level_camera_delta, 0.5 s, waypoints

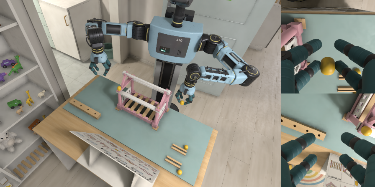R -193 642 744, 0 100 0, 99 0 -12, 35, tips 19 -25 131, 19 26 131, -19 25 131, -19 -25 131. L 299 777 664, 0 100 -1, 87 -1 -50, 17, tips 19 16 131, 19 -17 131, -19 -18 131, -19 17 131. Base. Camera 961, 4 74 67, 100 -5 0

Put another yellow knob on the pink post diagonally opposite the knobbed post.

R499500500i500500500m500500501r500499499 L428440566501500499501t501501500i500500500m500506499r500495499 B500500500
